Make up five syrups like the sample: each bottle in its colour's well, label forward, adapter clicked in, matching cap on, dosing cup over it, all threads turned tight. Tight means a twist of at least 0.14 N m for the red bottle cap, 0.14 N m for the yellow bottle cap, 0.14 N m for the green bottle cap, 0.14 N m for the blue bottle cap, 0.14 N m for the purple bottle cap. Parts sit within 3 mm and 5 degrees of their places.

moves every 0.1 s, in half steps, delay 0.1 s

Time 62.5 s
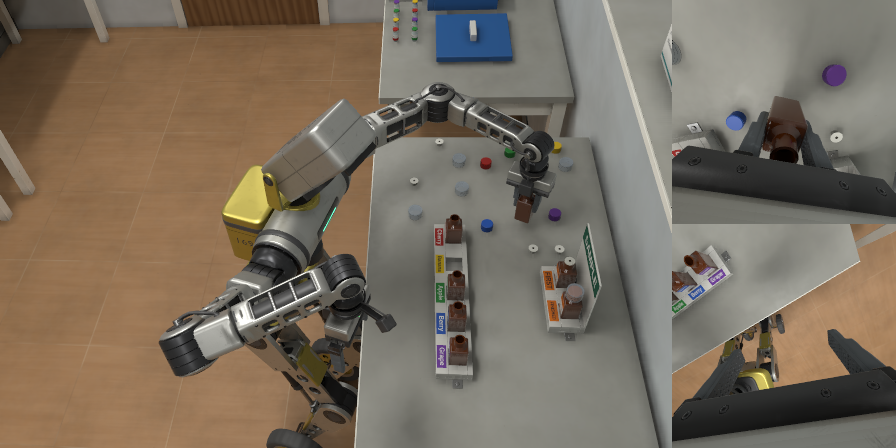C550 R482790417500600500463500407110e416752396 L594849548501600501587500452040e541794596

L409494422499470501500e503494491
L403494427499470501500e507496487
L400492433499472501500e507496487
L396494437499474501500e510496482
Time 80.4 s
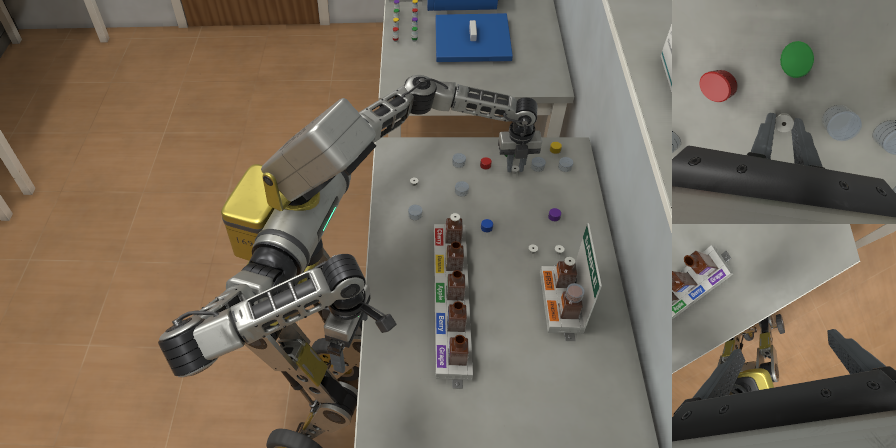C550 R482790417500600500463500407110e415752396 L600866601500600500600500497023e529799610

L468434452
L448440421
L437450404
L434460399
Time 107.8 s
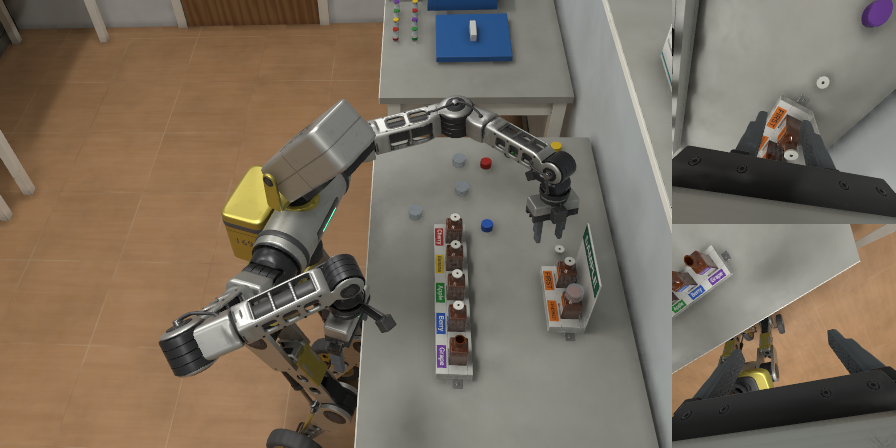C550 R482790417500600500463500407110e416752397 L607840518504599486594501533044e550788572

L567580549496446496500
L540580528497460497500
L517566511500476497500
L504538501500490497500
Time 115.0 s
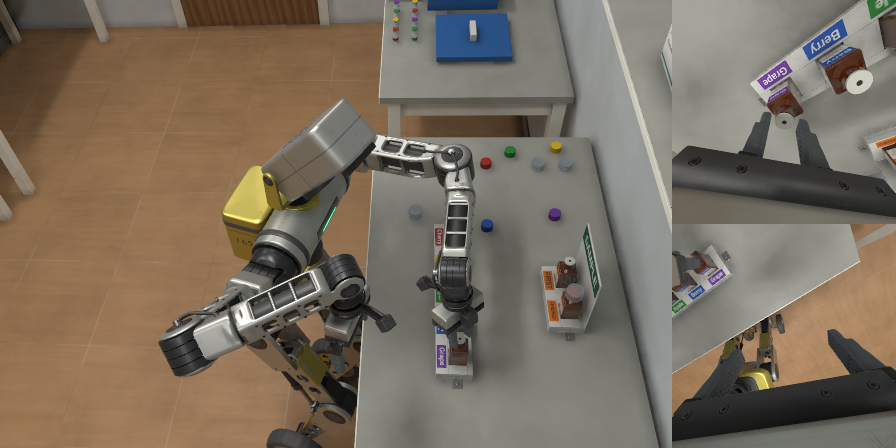C550 R482790417500600500463500407110e416752396 L541841446511598486579500562034e543783526

hold
L500498500501500501500
L499494501507500504500
L497488503513500510500
L497490503517500514500
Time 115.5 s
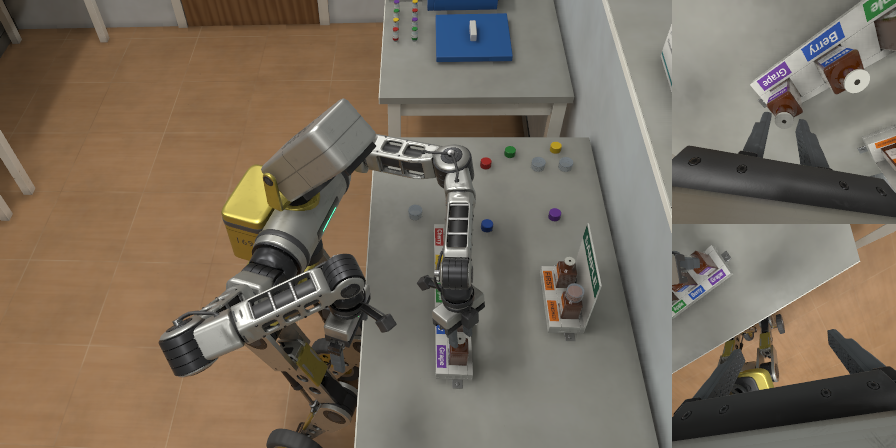C550 R482790417500600500463500407110e416752396 L541840447507599491579500562034e542783524

L499494501519500515500
L500498500513500510500
hold
hold
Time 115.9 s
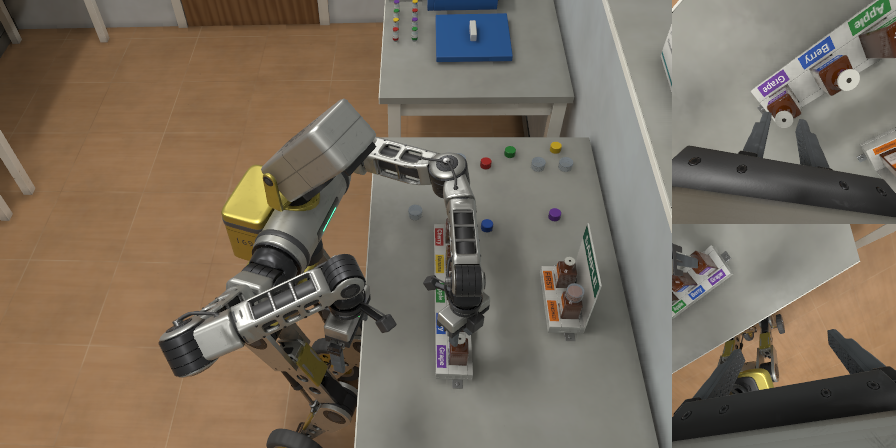C550 R482790417500600500463500407110e416752396 L541839447500600500579500562034e539783519

L500502500499500499479
hold
L500500500
hold
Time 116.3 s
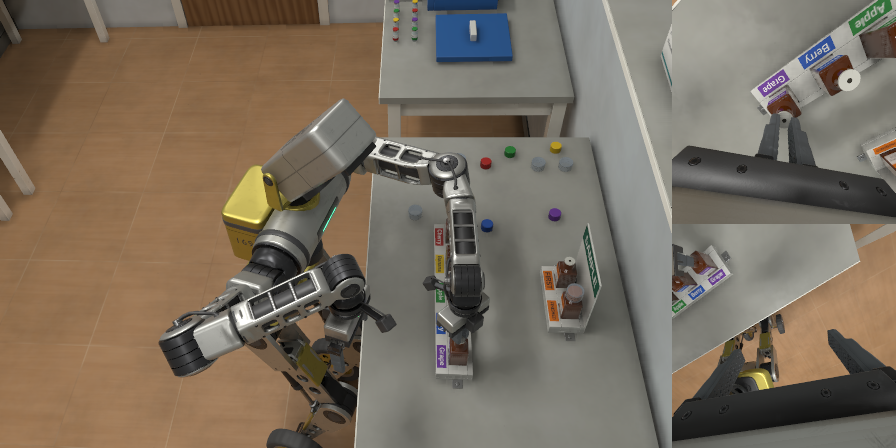C550 R482790417500600500463500407110e416752396 L541839447500600500579500562013e540783519

L500500500
L500506500
L500514500
L500516500
L500518500
L500524500501500501500
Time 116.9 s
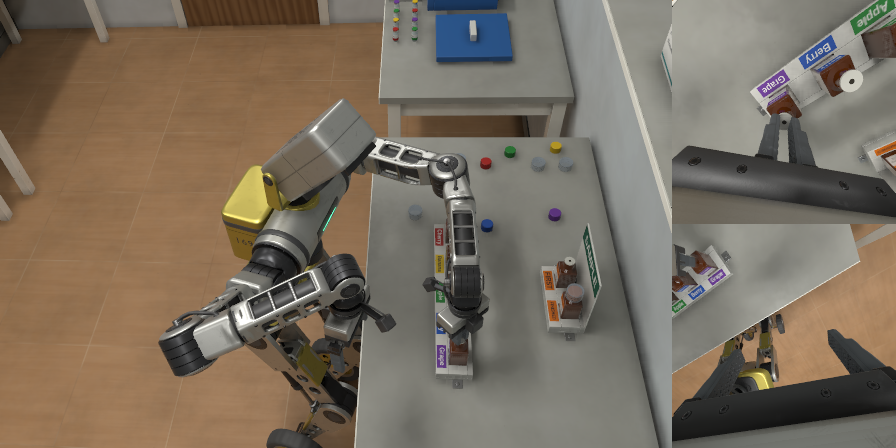C550 R482790418500600500463500407110e416752396 L541840447501600499579500562013e540784519

L500530500
hold
L500530500
hold
hold
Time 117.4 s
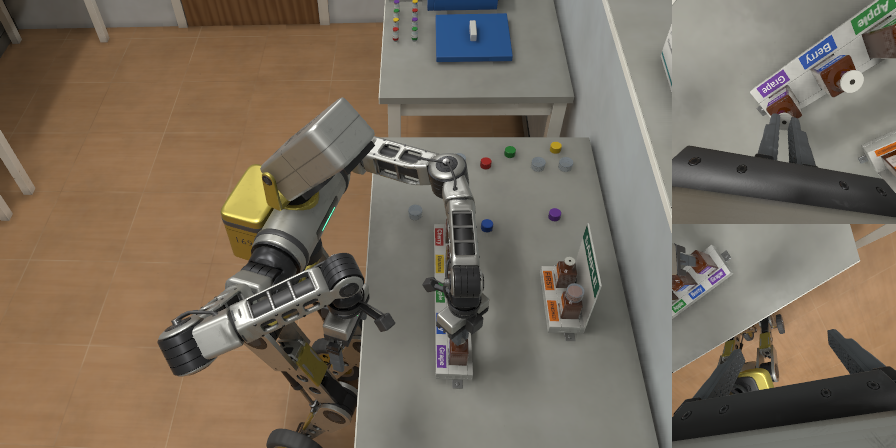C550 R482790418500600500463500407110e416752396 L541841447501600499579500562013e540784519

L503500503
L507474513500498500500
L526460548497492497500
L545462586496488496539
L558484607496484496500e541480616
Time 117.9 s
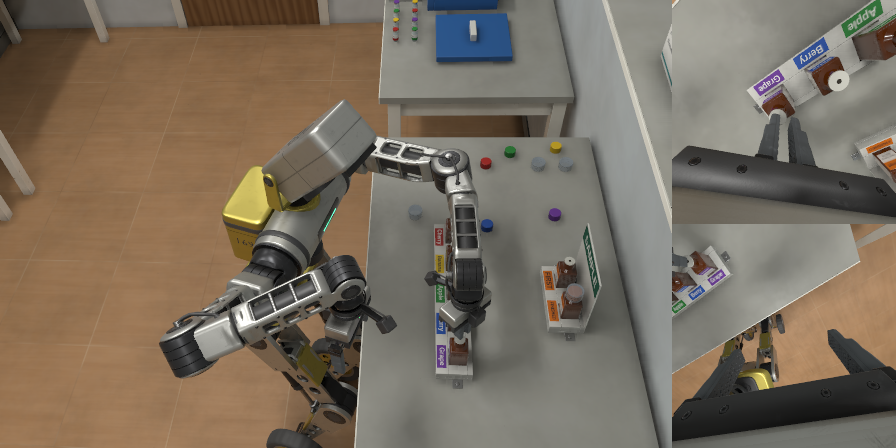C550 R482790417500600500463500407110e416752396 L543836451501600499577500564013e542782524

L561502610494482494500e534492620
L559514611494482494500e524500621
L558516610494480494500
L559516611494478492500
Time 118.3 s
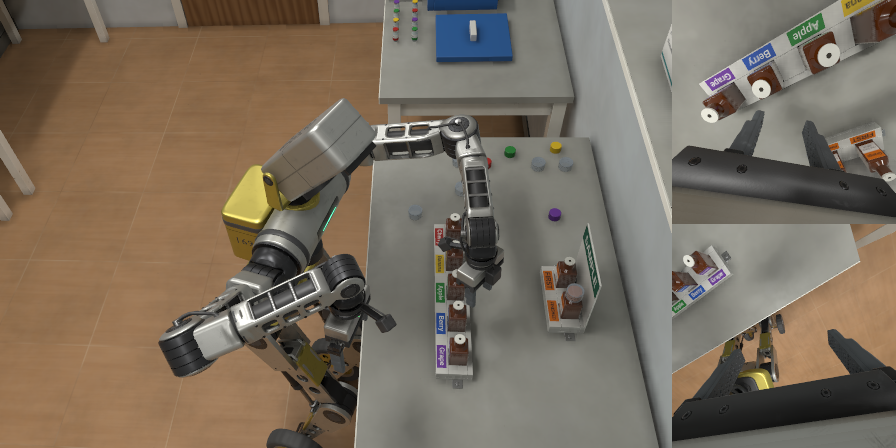C550 R482790417500600500463500407110e415752396 L556835474506600495568500573052e549779549

L561516610494476492500
L561518610494476492500
L559518611493476490500
L559516611494474489500
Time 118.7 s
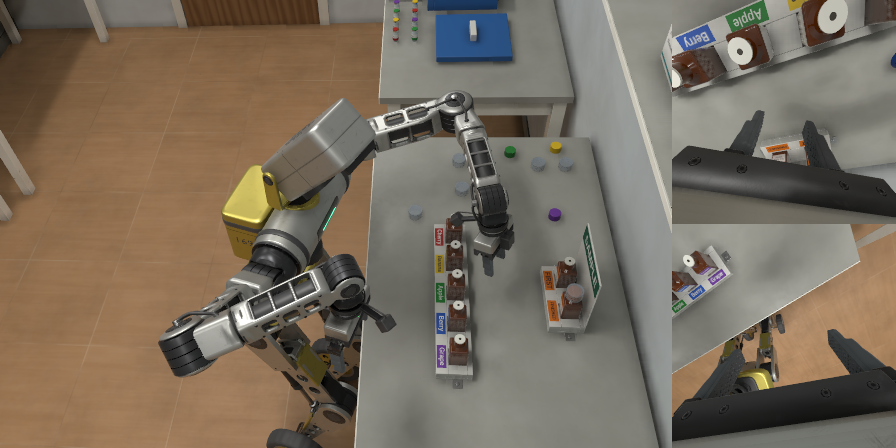C550 R482790417500600500463500407110e415752396 L570839501514599491553500585052e547783580

L561516610496472487500
L561516610496472487500
L561516613496472487500e460512573
L561516613496472487500e458510565
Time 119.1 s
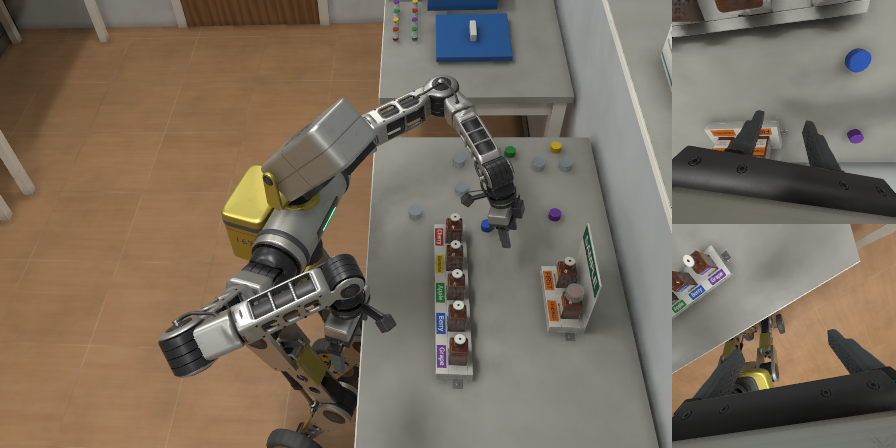C550 R482790417500600500463500407110e415752396 L584843525525596491534500594052e539787598

L562516611496474487500e460512556
L561516613498474487500
L562514614500472486500
L561514613500472486500
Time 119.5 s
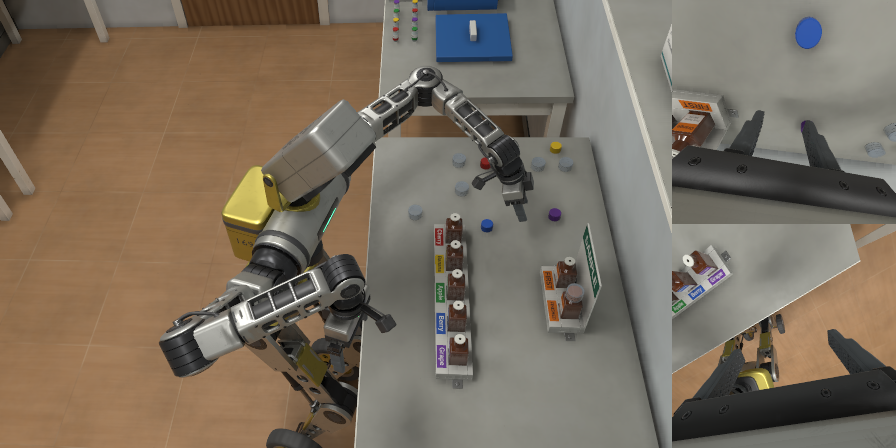C550 R482790417500600500463500407110e416753397 L595846546534594494518500598052e533789607

L561516613498474487500
L561516613500474489500
L559516614501476487500e486506514
L559516614501476487500e492504509
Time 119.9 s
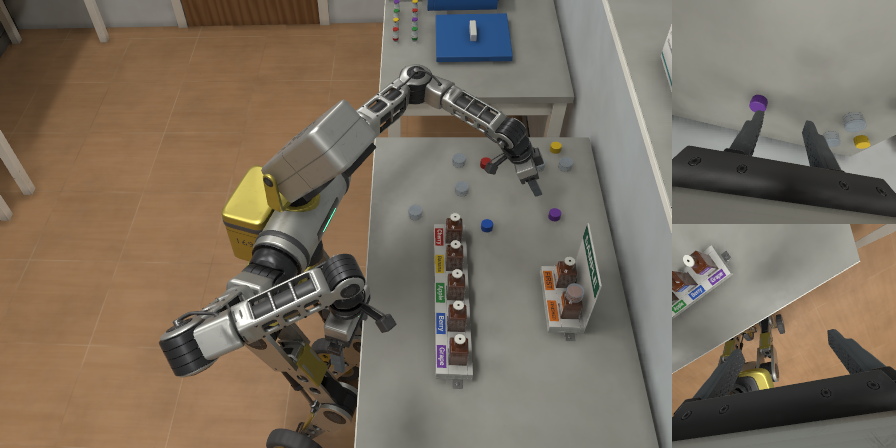C550 R482790417500600500463500407110e416752396 L610849574544590502495500600052e526792614

L559514614501478487500e500502500
L559516614503480489500
L561514613503480491500
L558516610503482491500
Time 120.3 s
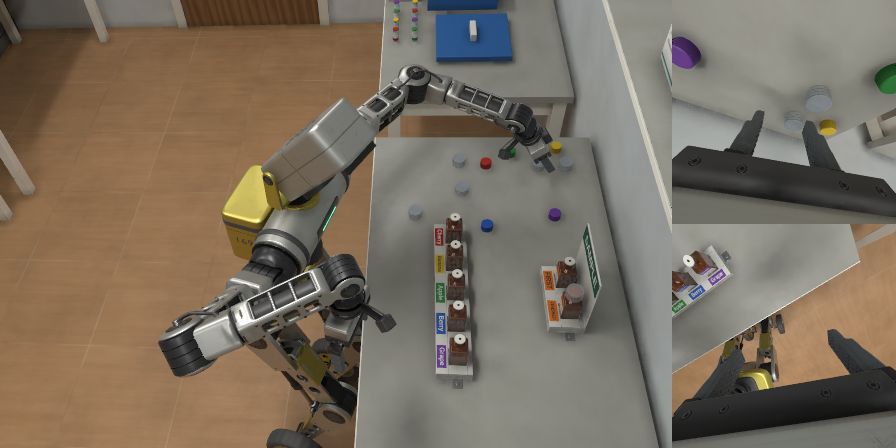C550 R482790417500600500463500407110e415752396 L623853599550586511479500598052e527793612

L555514604503486491500
L545512586501490493500
L533508560501492496500
L519504530
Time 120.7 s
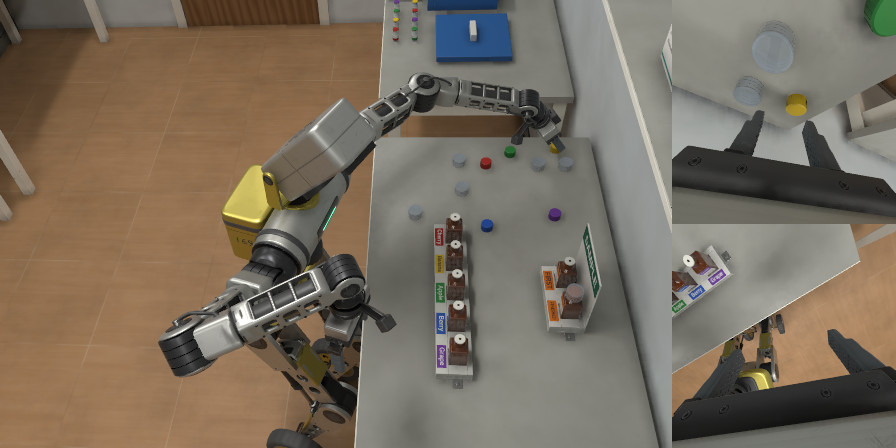C550 R482790418500600500463500407110e415752396 L632856618553583516470500595052e532796608

hold
hold
L501500499
hold
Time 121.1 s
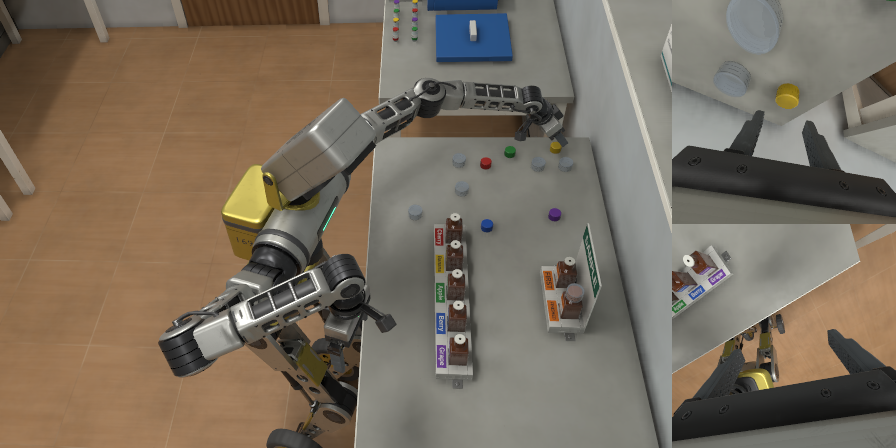C550 R482790417500600500463500407110e415752396 L634856622553583518469500595052e535797605

hold
hold
L500520500
L500538500
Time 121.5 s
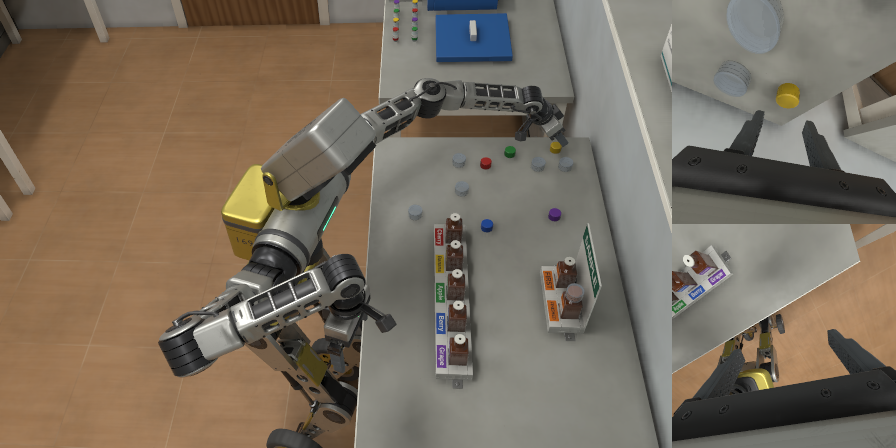C550 R482790417500600500463500407110e416752396 L635856622553583518469500595052e535797604

L501546499
L500540497
L499524499
hold
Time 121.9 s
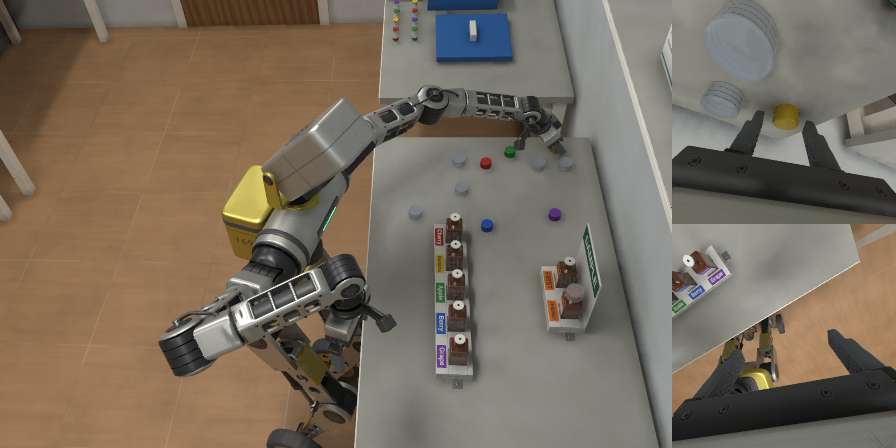C550 R482790417500600500463500407110e416752396 L635866622553583518469500595052e536802602

hold
L500498500500500500460
L500500500500500500460
L500500500500500500460
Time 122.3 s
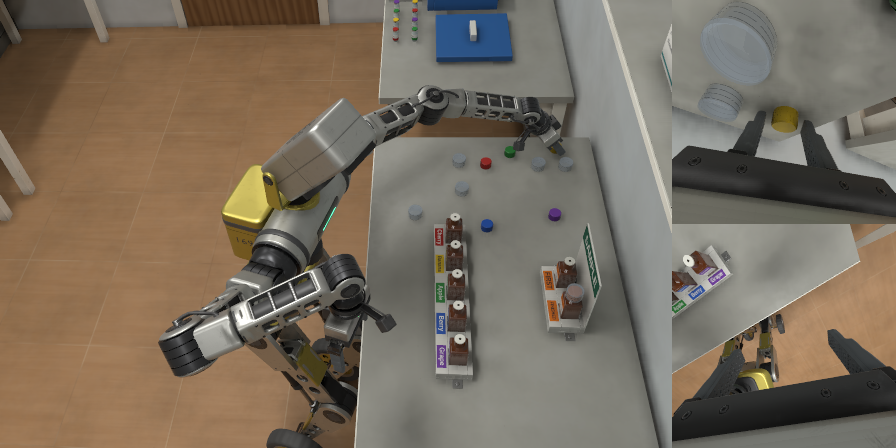C550 R482790417500600500463500407110e416752396 L634865622553583518469500595031e536802602

L500500500500500500490
L500500500500500500490
L500500500500500500490
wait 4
L496472493500498500500
L487446482
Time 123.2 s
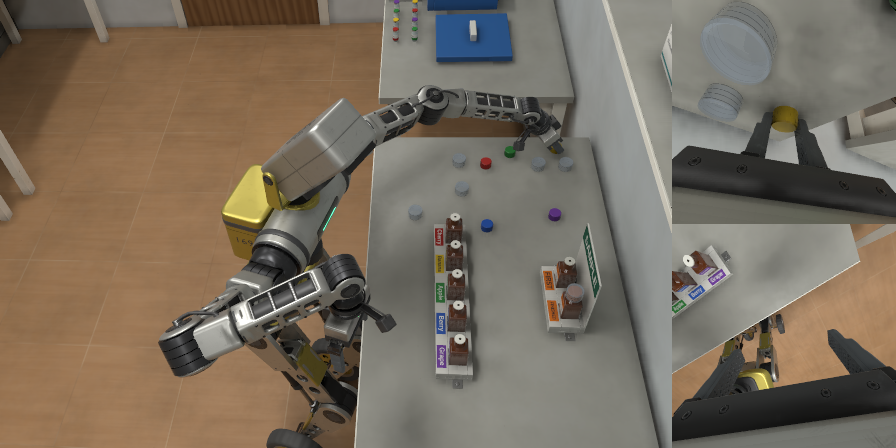C550 R482790417500600500463500407110e416752396 L634865622553583518469500595031e536802602

L469442464500496500500
L451456444500492500500
L441464428500490500500
L433470414499490501500
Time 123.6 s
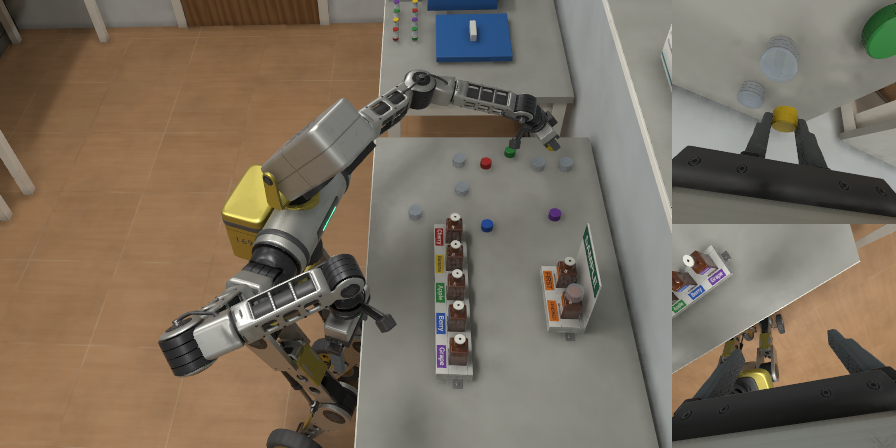C550 R482790417500600500463500407110e416752396 L627854612553583520464500593031e529795611

L425474405499486501500
Re501500501 L420476402499484501500e485488513
L418478400500484500500
L417480399501482501500
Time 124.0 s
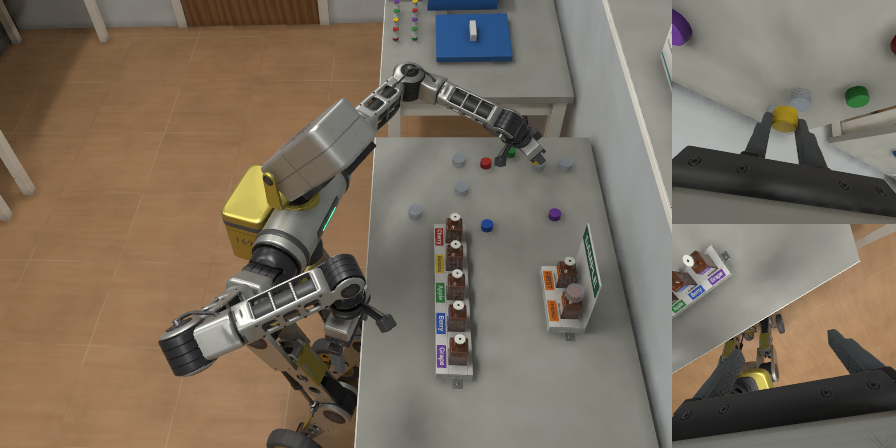C550 R482790417500600500463500407110e416752396 L608847590551582526454500589031e522792617

L417482399500482503500
L420480399499482501500
L418480400499480501500e541484461
L417482399500480503500e550478449
